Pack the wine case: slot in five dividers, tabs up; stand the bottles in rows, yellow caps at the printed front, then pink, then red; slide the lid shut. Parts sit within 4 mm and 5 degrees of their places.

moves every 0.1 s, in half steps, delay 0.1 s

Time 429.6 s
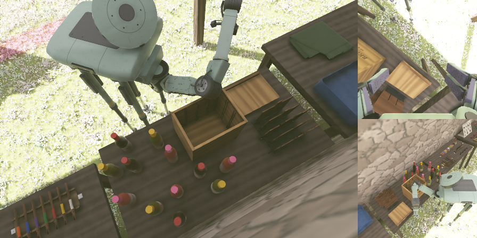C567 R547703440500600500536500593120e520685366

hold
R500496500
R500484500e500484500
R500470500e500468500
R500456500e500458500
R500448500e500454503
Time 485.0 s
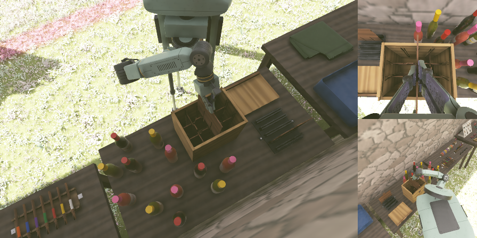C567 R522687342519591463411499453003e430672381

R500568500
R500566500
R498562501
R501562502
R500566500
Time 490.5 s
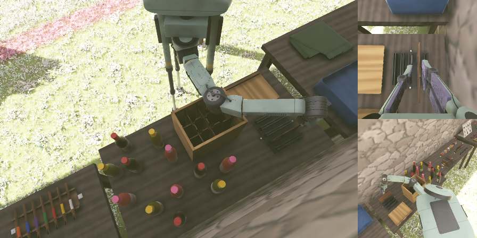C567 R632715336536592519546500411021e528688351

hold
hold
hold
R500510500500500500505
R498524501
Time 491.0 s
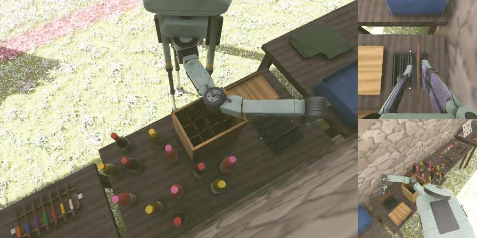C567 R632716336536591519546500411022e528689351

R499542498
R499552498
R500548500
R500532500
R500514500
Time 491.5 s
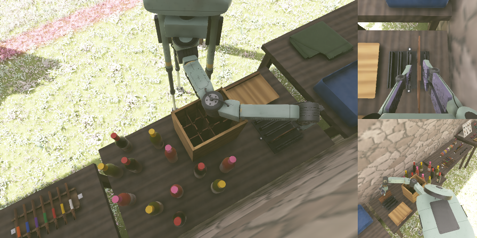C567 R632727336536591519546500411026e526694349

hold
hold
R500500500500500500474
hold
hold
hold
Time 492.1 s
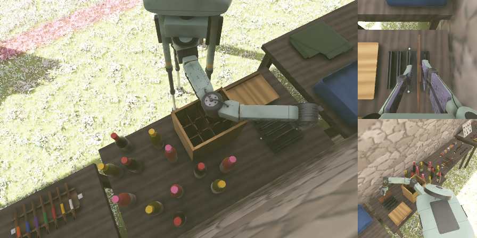C567 R632727336536591519546500411014e526695349

hold
hold
hold
hold
R500496500
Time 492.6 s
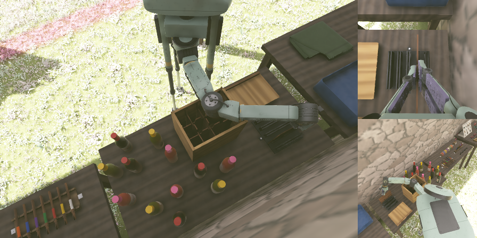C567 R632727336536591519546500411003e526695349

R500486500
R500474500
R500454500
R500436500500502500500
R500418500500506500500
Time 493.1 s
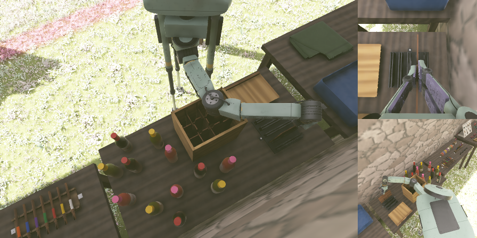C567 R632718336536591519546500411003e527690350

R501404502500512500500
R501392502500520500500
R500392500499524498500
R499388498499528498500
R494390499500532500500
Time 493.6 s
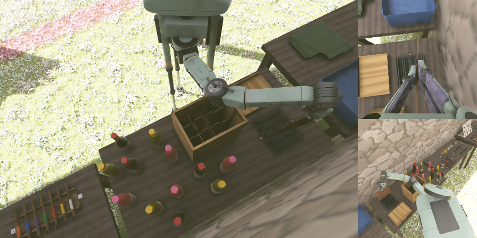C567 R632691336539591512529500404003e530674356

R484392499500536500500
R473398498500536500500
R455408496500536500500
R439422496500538500500e456460505
R425440496498538501500
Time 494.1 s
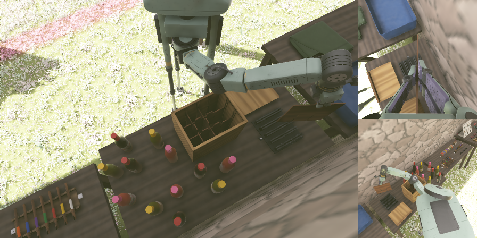C567 R622666336541591498496500400003e525659361

R418454497500536500500
R412470499500536500500e422488486
R408482497501536502500e425502484
R404488495501538502500e420502487
R402492496501538502500
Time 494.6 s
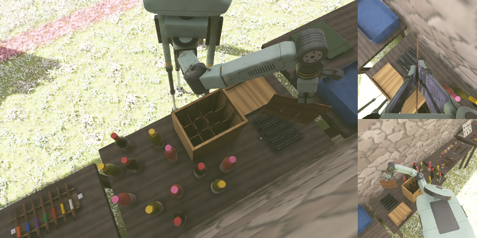C567 R599658335538591484462499407003e505656358

R403494498501538502500
R403494498501536502500
R399494496501536502500
R396494498501536502500
R392494503503536500500e417498520
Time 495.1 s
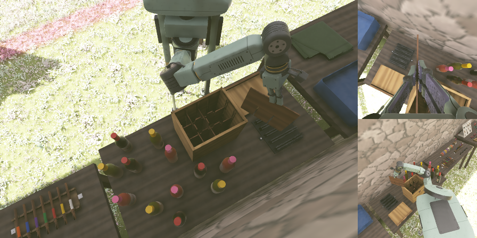C567 R573656334530591472433500425003e482654360

R392496509501536502500e418502521
R390498517501534502500
R393502531501530502500e413494540
R405506546501526502500e416496545
R419510558501522502500
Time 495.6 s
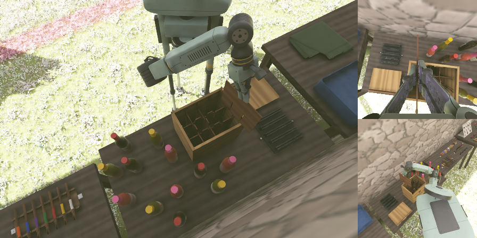C567 R545656341521591465415500448003e459654369

R447514552501514502500
R470514537503508500500
R487514522
R494510512
R498508504
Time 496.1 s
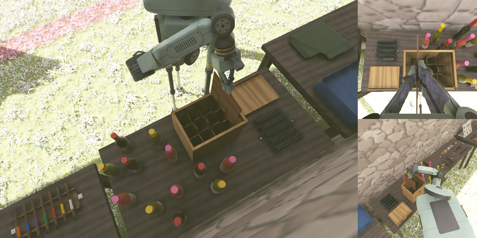C567 R537660350518591464411500455003e451655373

R501506502
hold
R500500500
hold
hold
R498506501500498500500
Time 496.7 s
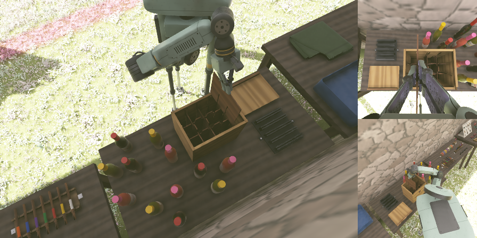C567 R537660350518591464411500454003e451655373

R498512501
R497516500499498498500
R499518498
R502514496
R504512492
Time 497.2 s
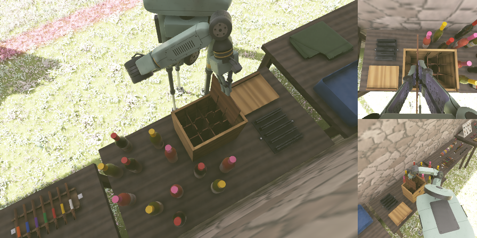C567 R536664350520591464412500453003e449658373

R505516494
R502522496
R500530500497500500500
R498538501
R498546501
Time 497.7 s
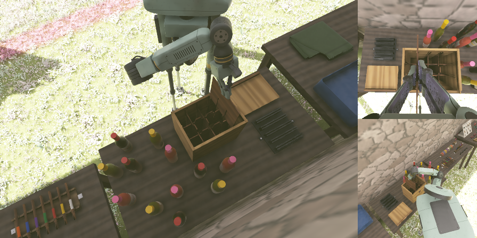C567 R537670349519591464412500453003e447661372

R500550503e487530492
R500552503
R500552500
R500550500
R498552501
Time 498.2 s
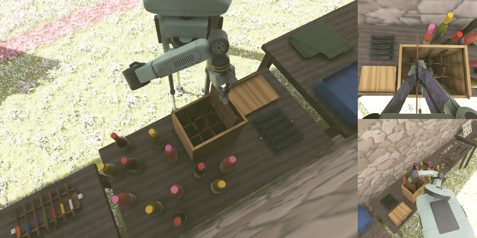C567 R537683349519591463412500453003e444668370

R500560500
R500566500
R500568500e487538492
R498566501e490538493
R500562500
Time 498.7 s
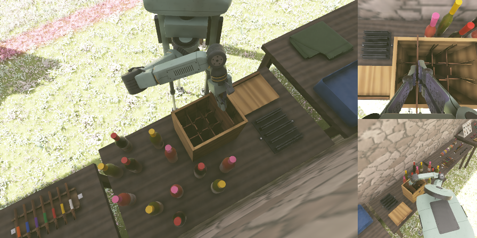C567 R537700349519591463412500453003e440677369

R500562500
R500568500
R500576500
R498570501
R498562501
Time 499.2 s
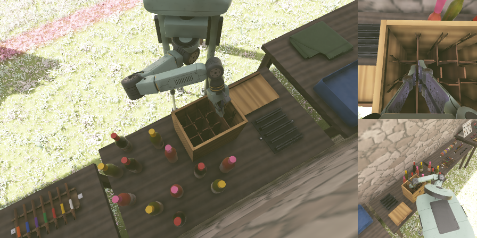C567 R537718349519591463412500453003e437685369

R500546500
R500528500
R501512502
hold
R500500500
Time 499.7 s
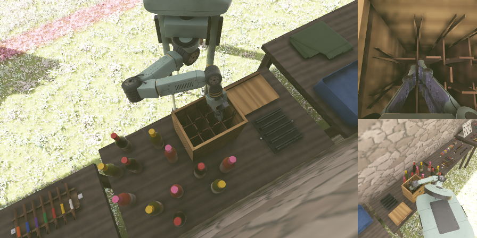C567 R537727349519591463412500453003e436688369

hold
R500500500500500500530
hold
hold
hold
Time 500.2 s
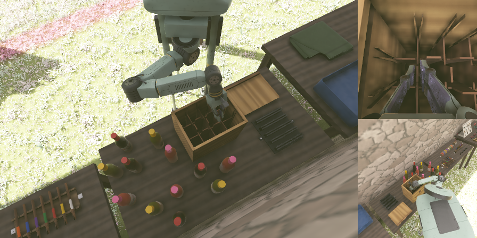C567 R537727349519591463412500453021e436689369

hold
hold
R500498500
R500488500
R500474500e503494498
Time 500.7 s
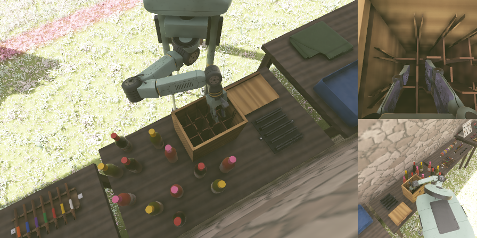C567 R537726349519591463412500453036e436688369

R500448500e508482497
R497426500
R485422496500498500500
R468428491500496500500
R440448483500494500500
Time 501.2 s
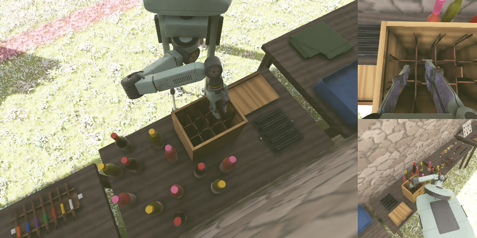C567 R533709349520591464412500452036e436682371

R418466477500492500500
R402476473500490500500e429528576
R397480472500488500500e434530579
R398484474499488498500e442540576
R395486474499486498500e448526584
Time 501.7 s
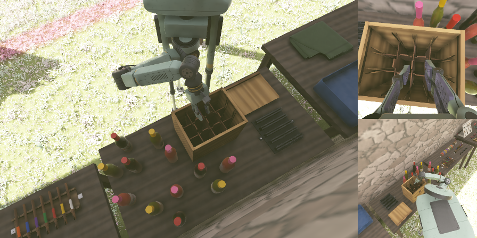C567 R509702342524591465417501444036e420691389

R397490472498486501500e458524574
R394494472498488501500e466530565
R397500472498488501500e472518566
R394504472498488501500e477518560
R395506474498488501500e483522548
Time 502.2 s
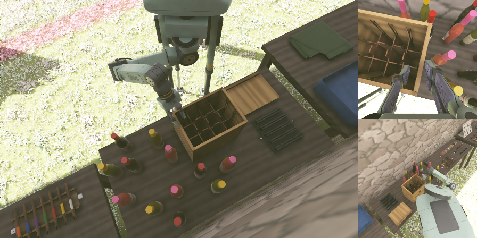C567 R481700335529590468425500434036e411697407

R397512472500490500500e486508548
R400518473500492500500e488508544
R405518476498492501500e493512528
R426522481498494501500
R452518486
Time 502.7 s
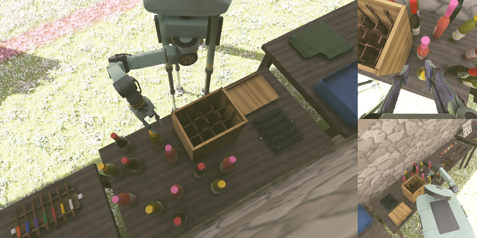C567 R456705328532590470430501428036e408702416

R477514492
R488512497
R494508499
R497506500
hold
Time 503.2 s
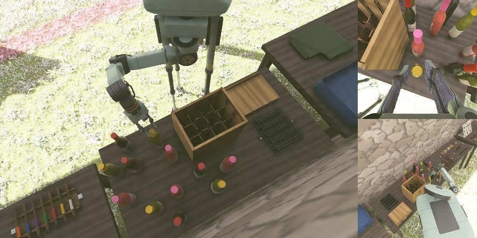C567 R452708327531590469430500428036e408704417

hold
hold
R501508502500500500506
R501520502
R500538503
R498548501
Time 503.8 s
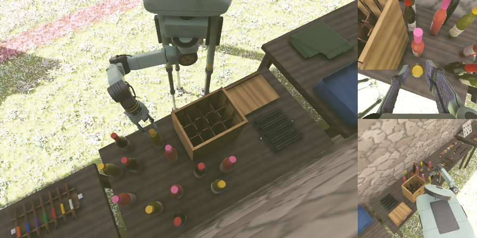C567 R452711328531590469430500428042e408706418

R500540500
R502528499
R500514500
hold
hold
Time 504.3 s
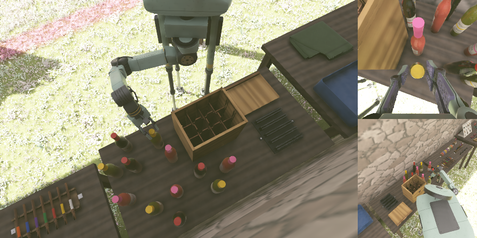C567 R452718328531590469430500428042e408711419

hold
R500500500500500500460
R500500500500500500460
R500500500500500500460
hold
hold
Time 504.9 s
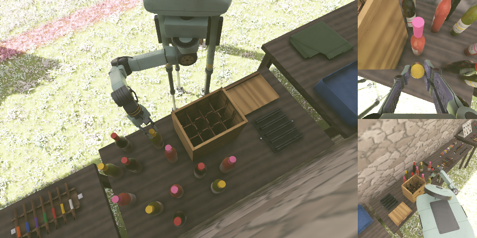C567 R452718328531590469430500428029e408711419

hold
hold
hold
R500492500
R500480500
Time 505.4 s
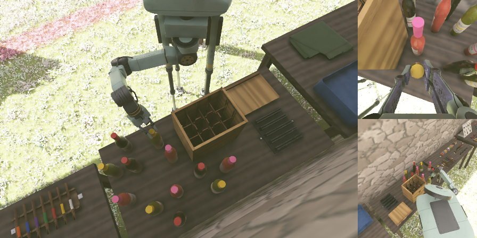C567 R452718328531590470430500428028e408711419

R500454500
R501426502
R500400503e503424488
R498388501e506402498
R498384501e510402497
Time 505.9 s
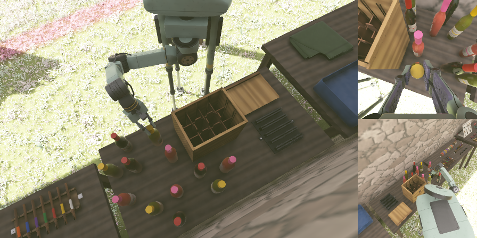C567 R452699328532590471430501428028e409695416

R502384499e517396502
R504386499e523404498
R509386498e528418487
R516386498e531428474
R525388494e536428471
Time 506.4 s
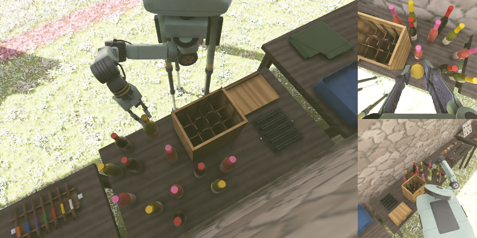C567 R454670327531590471430501428028e415671413

R540396493e542432469
R557408490497498500500e544440462
R575424496497494500500e540456460
R588444511497492500500e532468469
R596462531498490501500e524474485
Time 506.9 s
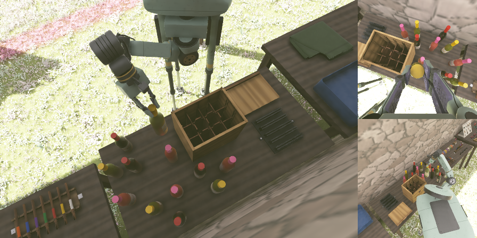C567 R470648327532590471433500426028e426657403

R598472547500488500500e518478497
R592480559500486500500
R590488567500484500500
R584492565500486500500
R574494562500488500500
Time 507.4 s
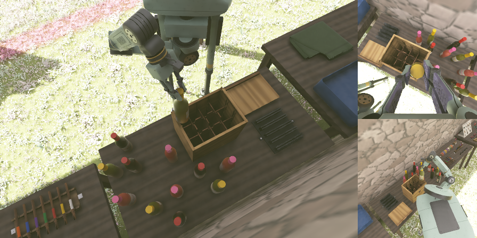C567 R495644341536590475442500418028e429653403

R560502553500490500500
R544512539500492500500
R530522527500494500500
R516530515500496500500
R506534511500496500500
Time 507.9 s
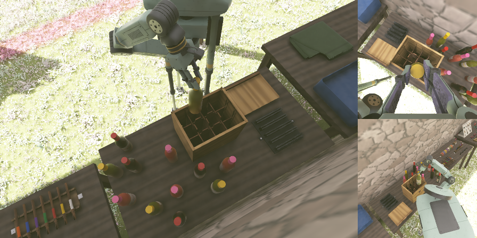C567 R506649351537590477448500415028e428654404

R499534506
R496536505
R494536509
R494532509
R495522506
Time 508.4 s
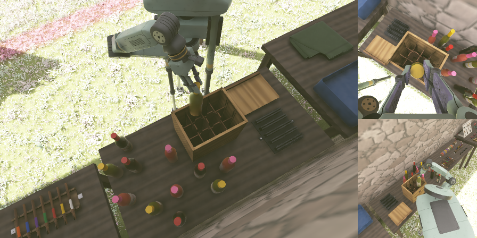C567 R506659353537590477449500414028e423660405

R497512502
R498504501
hold
hold
hold
R501504504
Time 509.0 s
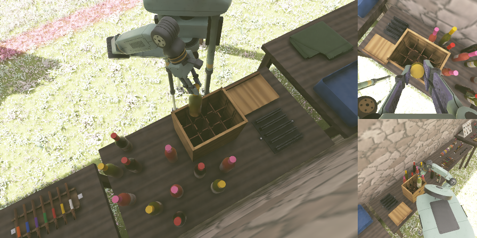C567 R506662353537590478449500414028e422661406

R500512507
R499518506502498499500
R500520503
R500524500
R500530500
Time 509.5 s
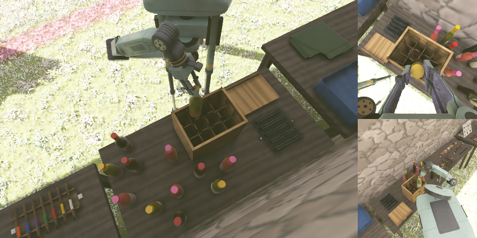C567 R506668354538590478449501414028e420665406

R498542501
R498558501
R498574501
R500584503
R500592503
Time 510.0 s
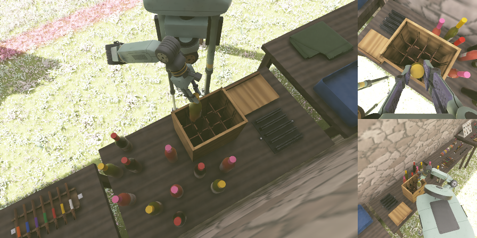C567 R506685354538590478449500414028e415675408

R498594501e480546517
R498598501
R498590501
R498576501
R500556503
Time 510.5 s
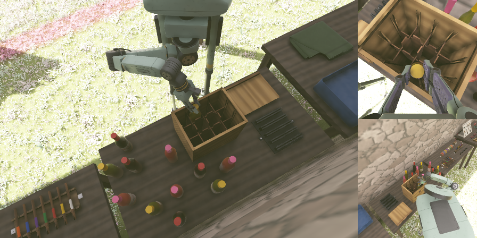C567 R506711353538590478449500414028e411688411

R500536503
R498518501
R498506501
R498498501
hold
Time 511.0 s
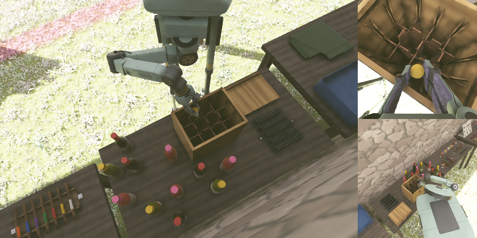C567 R506716354538590478449500414028e410691412

hold
R500500500500500500510
R500500500500500500505
hold
hold
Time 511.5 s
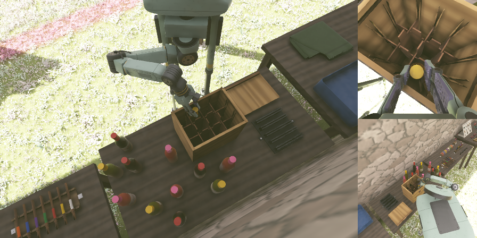C567 R506716354538590478449501414034e410691412

R500496500
R500484500
R500464500
R500442500
R502436496
